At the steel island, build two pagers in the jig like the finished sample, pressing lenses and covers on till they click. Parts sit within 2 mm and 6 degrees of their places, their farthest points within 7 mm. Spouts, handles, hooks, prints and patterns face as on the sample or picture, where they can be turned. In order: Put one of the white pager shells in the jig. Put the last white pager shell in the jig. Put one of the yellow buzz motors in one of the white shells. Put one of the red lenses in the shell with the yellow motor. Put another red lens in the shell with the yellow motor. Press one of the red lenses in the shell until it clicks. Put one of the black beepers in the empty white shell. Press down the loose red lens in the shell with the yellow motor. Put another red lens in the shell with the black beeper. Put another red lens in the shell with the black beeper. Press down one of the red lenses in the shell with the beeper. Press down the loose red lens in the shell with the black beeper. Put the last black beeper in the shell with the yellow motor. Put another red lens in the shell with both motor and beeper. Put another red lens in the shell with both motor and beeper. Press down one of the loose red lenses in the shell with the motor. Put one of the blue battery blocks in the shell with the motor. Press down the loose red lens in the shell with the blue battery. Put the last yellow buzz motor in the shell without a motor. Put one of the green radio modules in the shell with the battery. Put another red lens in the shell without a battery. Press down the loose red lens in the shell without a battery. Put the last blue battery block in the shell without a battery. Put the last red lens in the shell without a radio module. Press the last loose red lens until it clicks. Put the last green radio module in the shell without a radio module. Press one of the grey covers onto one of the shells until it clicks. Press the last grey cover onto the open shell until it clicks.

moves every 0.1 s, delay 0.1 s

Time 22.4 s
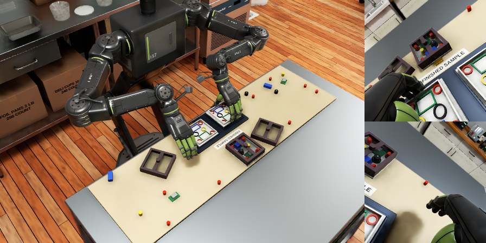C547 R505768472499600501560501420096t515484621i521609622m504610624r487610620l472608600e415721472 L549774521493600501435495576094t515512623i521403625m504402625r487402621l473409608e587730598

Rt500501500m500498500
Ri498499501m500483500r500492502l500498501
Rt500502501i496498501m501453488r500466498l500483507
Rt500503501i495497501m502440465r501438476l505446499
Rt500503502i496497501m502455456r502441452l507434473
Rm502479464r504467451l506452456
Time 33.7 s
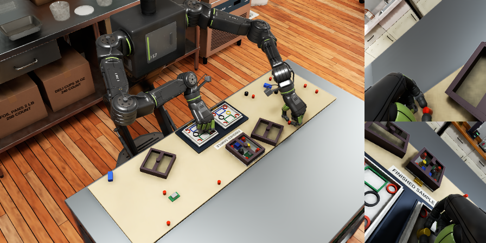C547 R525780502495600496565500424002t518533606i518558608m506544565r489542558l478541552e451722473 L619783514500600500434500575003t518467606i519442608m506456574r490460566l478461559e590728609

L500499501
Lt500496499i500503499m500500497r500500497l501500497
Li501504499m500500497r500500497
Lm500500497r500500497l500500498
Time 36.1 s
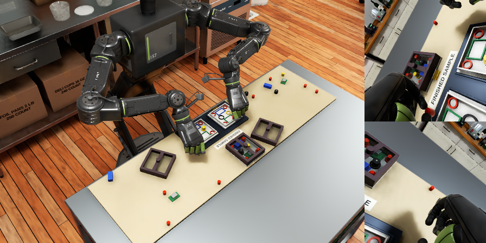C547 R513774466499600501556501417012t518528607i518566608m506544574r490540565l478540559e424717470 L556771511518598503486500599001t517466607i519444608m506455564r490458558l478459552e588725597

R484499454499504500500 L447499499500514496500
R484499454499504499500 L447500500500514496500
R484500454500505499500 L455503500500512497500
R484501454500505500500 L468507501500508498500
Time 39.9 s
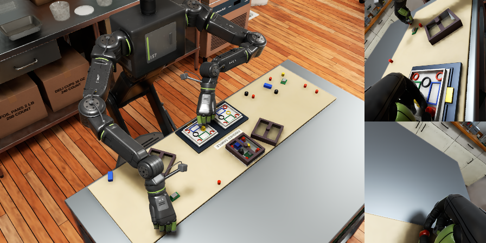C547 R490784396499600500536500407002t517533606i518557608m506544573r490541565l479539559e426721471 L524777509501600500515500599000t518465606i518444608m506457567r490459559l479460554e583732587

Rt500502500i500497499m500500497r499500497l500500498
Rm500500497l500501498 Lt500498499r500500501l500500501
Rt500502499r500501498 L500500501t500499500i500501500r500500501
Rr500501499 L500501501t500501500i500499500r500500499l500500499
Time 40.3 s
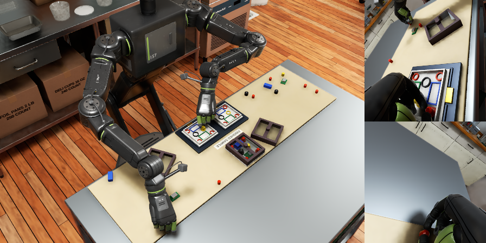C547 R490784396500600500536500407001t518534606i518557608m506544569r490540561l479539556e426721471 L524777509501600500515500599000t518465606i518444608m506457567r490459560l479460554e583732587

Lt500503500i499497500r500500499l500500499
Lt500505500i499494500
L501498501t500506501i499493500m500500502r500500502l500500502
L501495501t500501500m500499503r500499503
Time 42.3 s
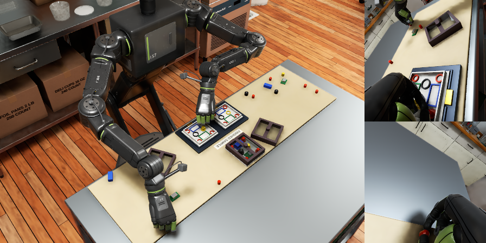C547 R490783396500600500536500407001t518534606i518557609m506544568r490541560l479540555e426721471 L523777509500600499515501599000t517460605i519449606m507456573r490460565l479461558e583732587

L501513502t504479487i504518487m500500497r500500497l500500498
Rt500501500i501496498 L501513502m500500497r500500497l500500498
Lm500500497l501499498
Lm500500497r500500497l501499498
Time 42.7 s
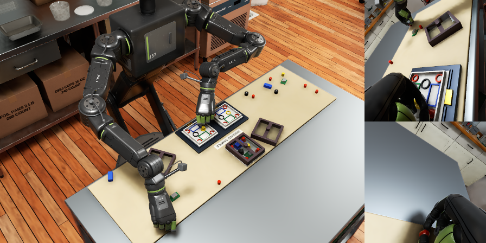C547 R490783397500600500536500407001t518534607i519557608m506544568r490541560l479540555e426721471 L523777509500600499515501599000t517460604i520450606m507456569r490460561l479461555e582733587

Lm500500497l500499498
R500499500 Lm500500497r500499497l500500498
R501497501 L501509502t503481489i503516489r500500499l500500499
R502492504 L501501502t502491495i501506495m500500502r500500502l501500502
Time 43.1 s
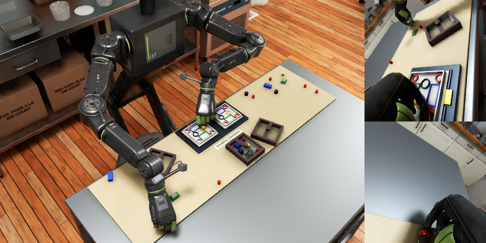C547 R490783396499600500536500407002t518533607i519556608m506544568r490541560l479540555e427721471 L523777509500600499515501599000t517460604i520450606m507456566r490460559l479460553e582733587

R505488512500499501500 L502494502500500500500t501504502i499493501m500500505r500501506l500501506
R510486526499499502500 L504490504t500510502i498487502m500500506r500500506
R515486539498498503500 L511489509t499512502m499500506
R518487547498498503500 L522490516t499512502i497487501m499500505r500500502l500500502
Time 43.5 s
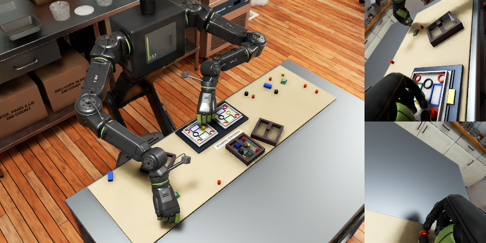C547 R494779403498600499537500407002t518533607i519556608m506544568r490541560l479540555e423719470 L525775510500600500515501599002t518465606i519441607m507456570r490460564l479461558e583732588

R521489551499497504500 L532492522t499508501r500500502e515489534
R523491551499497504500t499502499 L541495525t500505500e516488544
R523493551499497504500t500503498i501496497 L545497527e513489548
R521494551499497504500m500501499r500501499l500501499 L545498527
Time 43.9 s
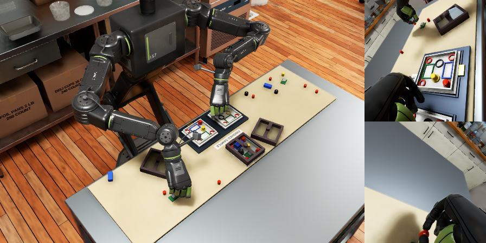C547 R503775425493600497541500409001t517533607i519556608m506544568r490541560l479540555e422716470 L540772519500600499515501599016t517475607i517431607m506456574r490460566l478461559e589727603

R521493550499497504500t500503498i501495497m500501498r500501498l500501498 L544498528
R521494550499498504500e523495499 L544499528
R521495551499498504500m500500498r500500498e527494499 L544500527
R522495550498497504500t500503499l500500499 L544501527e496494538
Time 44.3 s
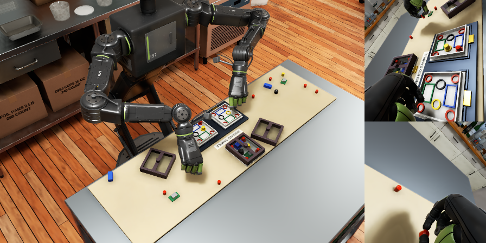C547 R512773447488599494544500410002t517534606i519557608m506545566r490542559l478541553e429715470 L560772531500600499515501599017t517475607i517431607m506456574r490460566l478461559e592723625

R521497550498497504500e533500502 L544501527501500500500e495492535
R522494550498497503500 L545499526e494490531
R520501550499497504500 L544504527
R520498550499497504500 L544502527
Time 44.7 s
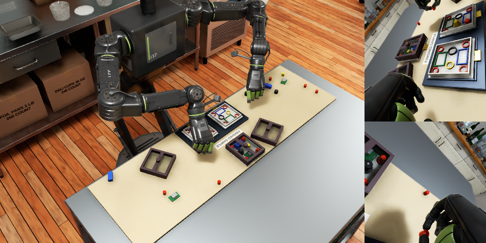C547 R522771469483598490548500412002t517534607i519557608m506544565r490542558l478541552e443714471 L580773543500600499515501599017t517475607i517431607m506456574r490460566l478461559e590720641

R520500550499498504500 L544503527
R521501550498498503500 L544504526
R518503544498497503500e540496517 L543506525
R512506531t500502499i500496498e529493516 L542507525501500499500
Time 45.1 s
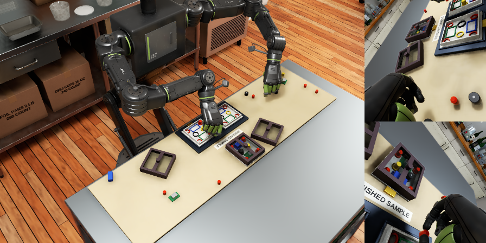C547 R531772491478597487551500414002t517534607i519557608m506544565r490542558l478541552e462714477 L601775556500600499515501599017t517475607i517431607m506456574r490460566l478461559e586719651

R506506517500499501500r500500501l501500501 L534508521
R501503506m500500501 L522508512500500499500
Rm500500502 L510508506
Rr500500501l500499501
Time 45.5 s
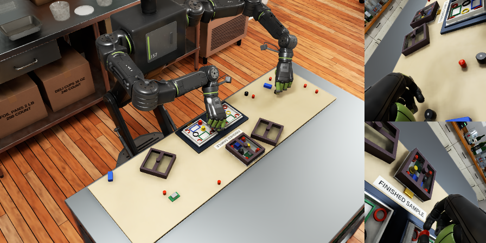C547 R534774498477596486553500415002t517534607i518557608m506544565r490542558l479541553e470712481 L614779563500600500515500599017t517475607i517431607m506456574r490460566l478461559e586719653

Rm500500502r500500501
R499499501l500500501
hold
L499499500
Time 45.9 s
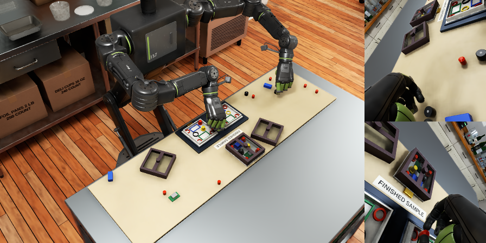C547 R534774498477596486553500415001t517534607i518557608m506544567r490542559l478540554e470712481 L614780564501600500515500599017t517475607i517431607m506456574r490460566l478461559e585719653

hold
R497499499
R496500498
hold
hold
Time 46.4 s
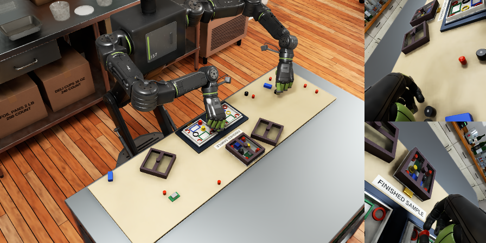C547 R534774497477596486553500415001t517534607i518557608m506544568r490542560l478541554e470713481 L615780564501600500515500599017t517475607i517431607m506456574r490460566l478461559e586719653

hold
R500505500498500499500 L499504500
R501511500497499498500 L499508500t500495500i500505500
R501510500 L498507500
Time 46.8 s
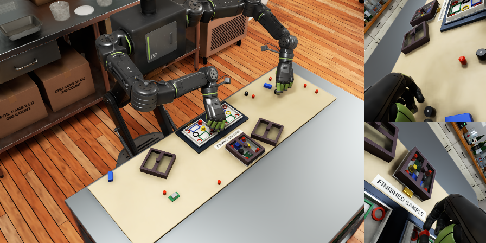C547 R534774497477596485553500415001t517534607i518557608m506544568r490542560l478541554e470713481 L615780564501600500515500599017t517475607i517431607m506456574r490460566l478461559e586720652

R499505500500500498500
R498502500504500493500 Lt500498500i500505500
R498500499507500487500 L499498500i500505500
R497500499509500485500 Lt500498500i501505500
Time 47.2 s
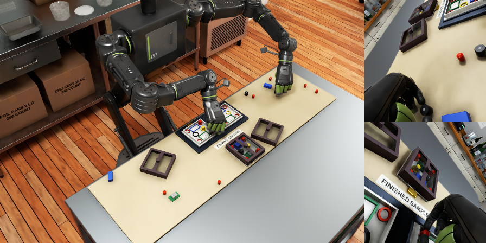C547 R535778497480597484553497415001t517534607i518557608m506544568r490542560l478541554e468715480 L615783564501600500515500599010t517471607i517435608m506457574r490460566l478461559e586720652

R497500498508500486500 Lt500497500i501505500
R498500499505500491500r500500501 L499499500t500496500i501505500
Rt501501500 Lt500500499i500502499r500500499
R499499500 Lt501498498i501503497m501500497r500500497l501500498
